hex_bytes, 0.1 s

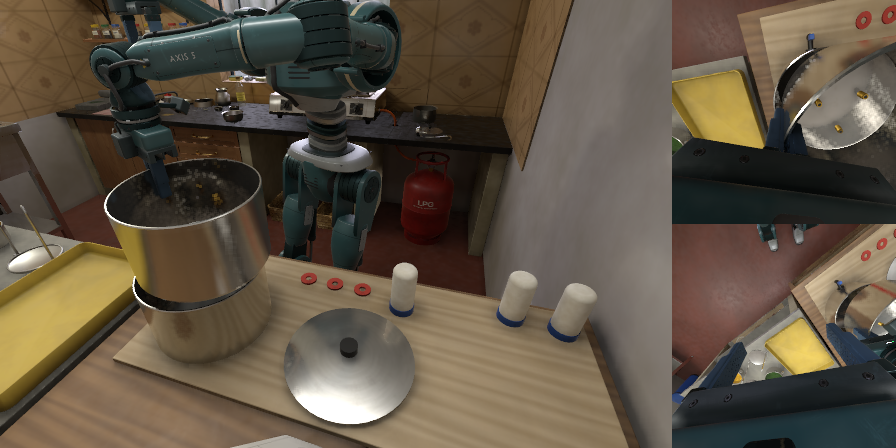R -397 67 790, 0 100 0, 74 0 -67, 110. L -326 268 554, -2 100 3, 76 3 -65, 3. Base. Camera 542, -1 53 85, 100 2 0

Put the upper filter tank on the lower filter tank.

8008008008008008000007E67BB838800800800FFF800800800
